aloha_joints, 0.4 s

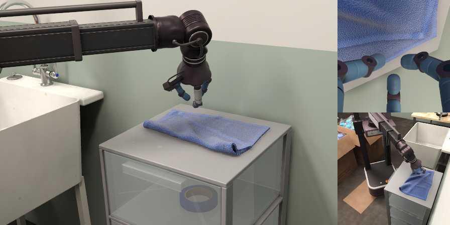R joints -7 148 148 29 -82 -86, 802 212 972, 9 50 -86, -3 87 50, 22, tips 0 -20 145, 16 9 144, -16 9 144. Torso joints 704. Camera 568 -897 1354, 13 93 -35, 99 -16 -4
[-0.118, 0.148, 0.148, 0.513, -1.423, -1.499, 0.16, 0.000, -0.020, 0.145, 0.016, 0.009, 0.144, -0.016, 0.009, 0.144, 0.704]

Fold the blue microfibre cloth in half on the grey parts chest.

[-0.067, 0.155, 0.155, 0.537, -1.446, -0.642, 0.21, 0.000, -0.023, 0.146, 0.020, 0.012, 0.146, -0.020, 0.012, 0.146, 0.703]
